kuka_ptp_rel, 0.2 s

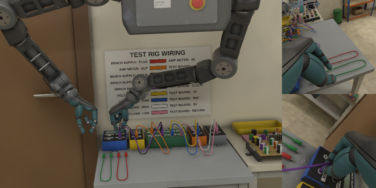R joints 24 -1 -74 70 43 -44 -32, 306 206 81, 0 2 -100, 1 100 2, 0, tips 15 37 124, 17 54 126, 7 44 64, -10 42 57. L joints 39 81 -100 109 117 -45 -85, 149 323 140, -41 0 -91, -1 100 1, 7, tips 15 -31 125, 15 -63 126, 6 -43 74, -10 -40 66. Torso joints 589. Base. Camera -1296 153 610, 97 -3 -23, -4 -100 -4

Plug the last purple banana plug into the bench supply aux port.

R: PTP_REL {A1 -0.23, A2 -0.13, A3 -0.08, A4 -1.11, A5 0.41, A6 0.88, A7 -0.85}
L: GRIP(6.6)
